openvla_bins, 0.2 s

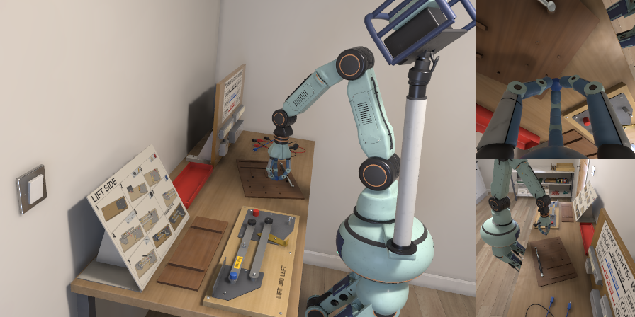R 156 72 1697, -9 92 38, 14 39 -91, 14, tips 0 -15 146, 14 8 146, -13 8 146. Base. Camera 784, 9 -92 -38

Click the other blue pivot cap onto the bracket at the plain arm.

121 142 93 128 128 128 0 128 128 128 128 128 128 128 128 128 128 128 128
